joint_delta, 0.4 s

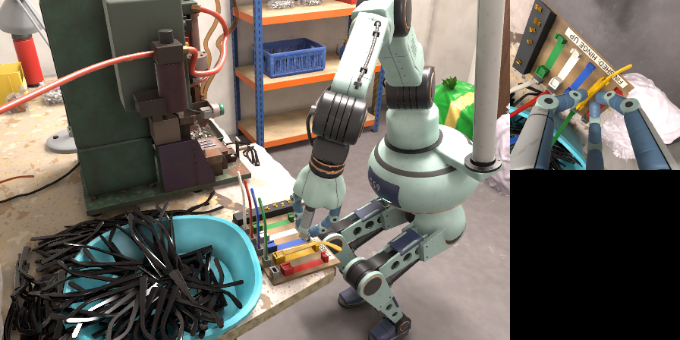R joints -41 32 71 -21 71 -52, 489 329 67, 9 -18 -98, -17 97 -19, 11, tips 0 -21 147, 8 5 147, -8 5 147. Torso joints 50. Base. Camera 847 926 593, -34 -80 -49, -92 40 -3

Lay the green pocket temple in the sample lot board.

R429531481321596381501t500499500i500499500m500500500 B500500500
